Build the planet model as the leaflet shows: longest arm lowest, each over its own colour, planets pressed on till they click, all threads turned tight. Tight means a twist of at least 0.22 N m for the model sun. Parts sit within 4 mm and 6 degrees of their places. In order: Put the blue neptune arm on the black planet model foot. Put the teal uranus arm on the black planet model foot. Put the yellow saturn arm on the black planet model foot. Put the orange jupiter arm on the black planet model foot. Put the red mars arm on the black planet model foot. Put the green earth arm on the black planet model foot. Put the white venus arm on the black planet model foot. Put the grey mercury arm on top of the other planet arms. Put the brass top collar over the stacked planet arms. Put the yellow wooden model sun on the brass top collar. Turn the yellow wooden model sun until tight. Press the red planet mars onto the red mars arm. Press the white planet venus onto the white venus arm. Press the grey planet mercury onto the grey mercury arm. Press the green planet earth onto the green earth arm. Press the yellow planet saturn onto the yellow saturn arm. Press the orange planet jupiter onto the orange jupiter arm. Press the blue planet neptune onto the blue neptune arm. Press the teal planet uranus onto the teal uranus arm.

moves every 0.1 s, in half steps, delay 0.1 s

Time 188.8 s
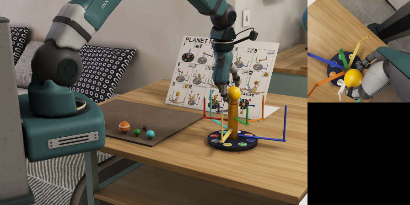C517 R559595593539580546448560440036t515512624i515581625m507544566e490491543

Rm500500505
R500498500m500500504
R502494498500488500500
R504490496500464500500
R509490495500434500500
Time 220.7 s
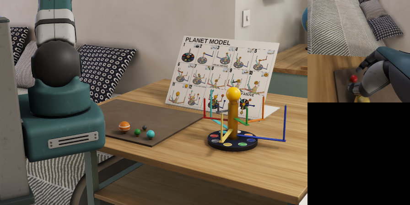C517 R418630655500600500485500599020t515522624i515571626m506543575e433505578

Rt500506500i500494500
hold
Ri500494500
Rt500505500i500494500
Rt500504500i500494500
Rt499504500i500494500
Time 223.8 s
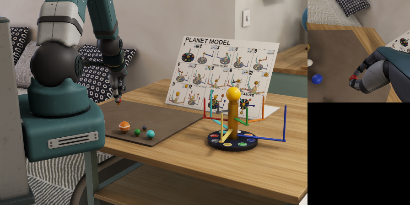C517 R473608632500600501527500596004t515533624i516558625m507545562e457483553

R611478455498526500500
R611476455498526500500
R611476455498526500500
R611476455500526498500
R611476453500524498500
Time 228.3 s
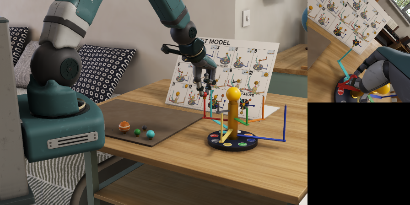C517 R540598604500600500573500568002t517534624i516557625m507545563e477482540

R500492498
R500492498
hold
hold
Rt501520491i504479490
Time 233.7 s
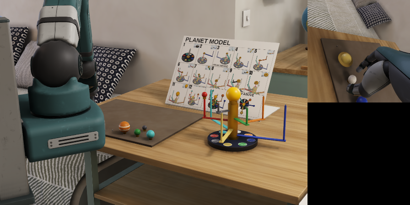C517 R440630640500600500500500600023t515521625i515573625m507543575e444498573

hold
R500498500
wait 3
R500498502
hold
hold
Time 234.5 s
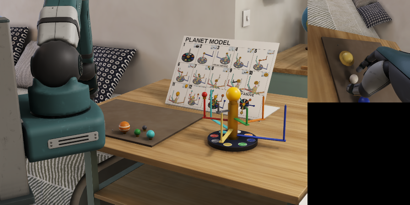C517 R440630640500600500500500600023t515521625i515573625m507543575e444498573

hold
Rt500506500i500496500
hold
Rt500506500i500496500
Rt500505500i500496500
Rt500505500i500496500
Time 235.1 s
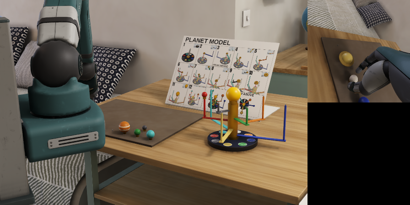C517 R440630641500600500500500600015t515526625i515569625m507543575e444498573

Rt500505500i500496500
Rt499505500i500495500
Rt499499500i500495500
Ri501495500
Rt500498499i500495500
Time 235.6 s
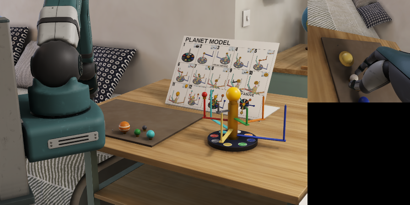C517 R440630640500600500500500600009t515529625i515562625m507543575e444498573

Ri500495500
Ri500497500
Rt501506499i501497499m500500499
Rt501511498i501494498m500500497
Rt501512498i501493497
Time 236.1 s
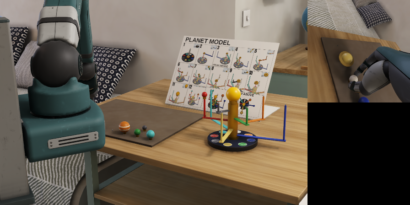C517 R440630641500600500500500600007t515530624i516559626m507543574e444498573

Ri501492497m500500497
R500494500i501491497m500500497
R500480500m500500497
R506470499m500500497
R517470494500504500500
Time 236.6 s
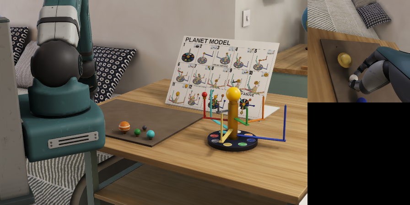C517 R440627641500600500500500600006t515531624i516559625m507543569e444497572

R531472491500508500500m500500497
R547472489498510500500
R557470488498512500500
R562472486500514500500m500500497
R572476483500516500500
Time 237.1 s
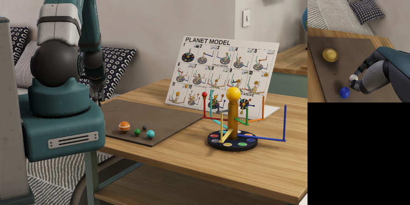C517 R452619637500600500510500600006t515531624i516559625m507544566e449490565

R586476480500518500500
R599472477500522500500m500501498
R609470474500524500500
R613468473500524498500
R613470473500524498500
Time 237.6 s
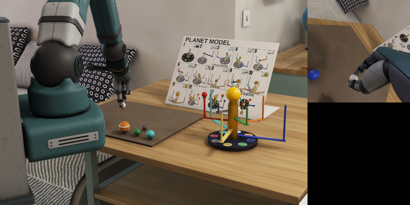C517 R477612632500600500529500596006t515531624i516559625m507545563e458485557

R615468473500524500500
R615470471498524500500
R617468471498524500500
R615468471500524500500
R615468471500524498500
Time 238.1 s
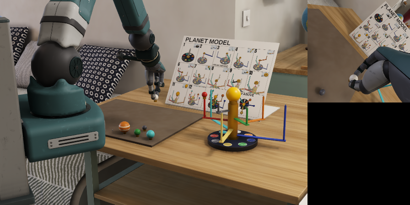C517 R506603625500600500550501587006t515531624i516559625m507545563e467483549

R615470471500522498500
R615468471500522498500
R613468471500522500500
R611470471500520500500
R611474471500518498500
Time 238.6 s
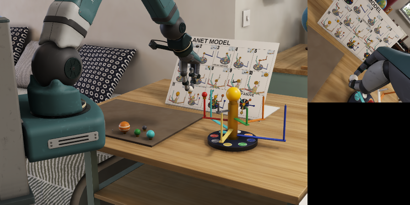C517 R532596619499600500565500576006t515531624i516559625m507545563e474483545

R611478471500518498500
R611482471500518500500
R605488472500516500500
R593492475500514498500
R570500481500510498500
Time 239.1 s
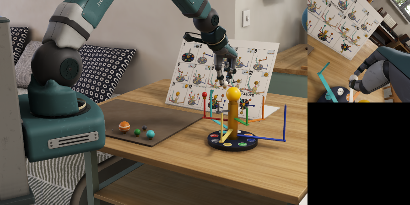C517 R562591612500600500577501564006t515531624i516559625m507545563e486489544

R546512486500506498500
R525516492
R511510495500502500500
hold
hold
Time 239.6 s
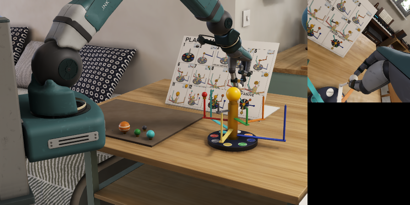C517 R568594610500600500579501561006t515531624i516559625m507545563e490492544

R500500500500500498500
hold
hold
R500506500
R500512498
R500514498
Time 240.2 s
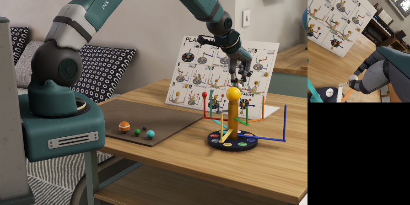C517 R568594610500600500579500562006t515531624i516559625m507545563e490492544

R500512500
hold
hold
Rt499509498
hold
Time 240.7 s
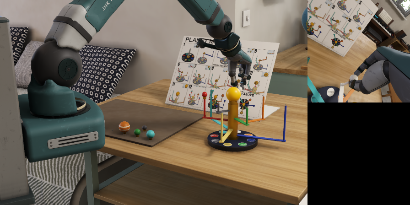C517 R568596610500600500579500562006t515531624i516559625m507545563e491493545

hold
R498494500t500510497i502490497
R498486500
R500488500500500500500
R500494500t501510497
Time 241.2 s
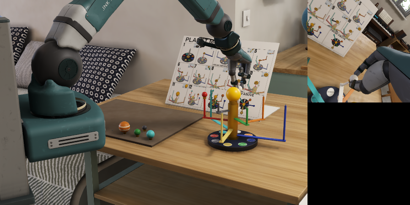C517 R568594610500600500579500562006t514531624i516559625m507545563e490492544

hold
hold
R500504498
R500510498
R500512500
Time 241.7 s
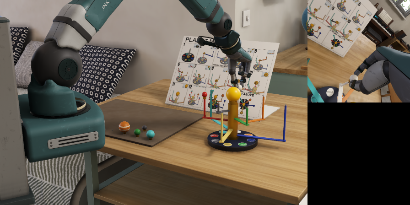C517 R568595610500600500579500562006t514531624i516559626m507545563e490492544

R500510500
hold
hold
R500494500
R500486500
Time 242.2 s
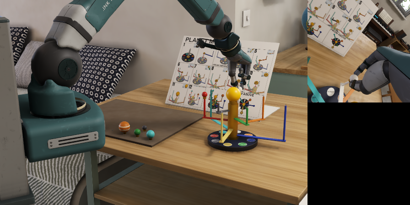C517 R568596610500600500579500562006t514531624i516559626m507545563e491492545

R500486500
hold
Rt502510497
hold
R500502500
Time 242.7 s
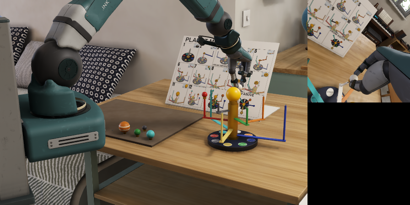C517 R568594610500600500579500562006t514531624i516559626m507545563e490492544

R500506500
R500510500
R500510500
R500510500
hold
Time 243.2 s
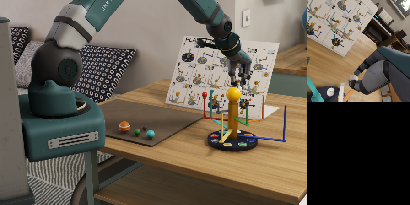C517 R568596610500600500579500562006t515531624i516559626m507545563e491493545

hold
Rt502513497i502486495
R500504500t503522492i503478490m500500501
R500510500t504529488i505471485
R500518500t504529488i503471485
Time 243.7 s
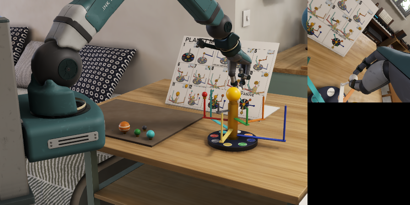C517 R568596610500600500579500562004t514533624i524557625m507545563e491493545

R500524498t506529488i498471485
R500530496t510528489i502472486m500500499
R501532494t508530488
hold
hold
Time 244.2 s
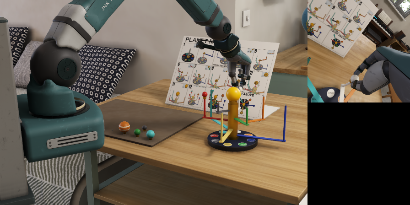C517 R568597610501600501579498562004t510532623i517558625m507545563e491493545

R501522494
R501514494
R501508494
R500502496
R500500496
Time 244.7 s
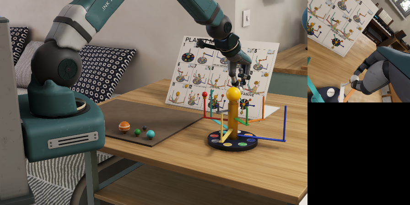C517 R568596610500600500579500562004t510532624i516558625m507545563e491493545

R498502498
R498502500
hold
R500500500t507527489i504475488
R500494500t506522492i503479491
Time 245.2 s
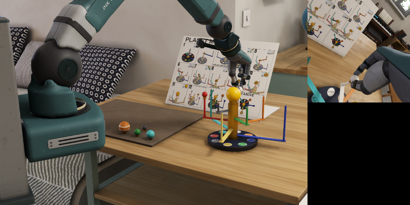C517 R568596610500600500579500562004t510532624i517558625m507545563e491493545

R500486500t506519494i503482493
Rt506516495i499485494
Rt507508499i492493497
Rt504499501i497502501m500501500
Ri499500501
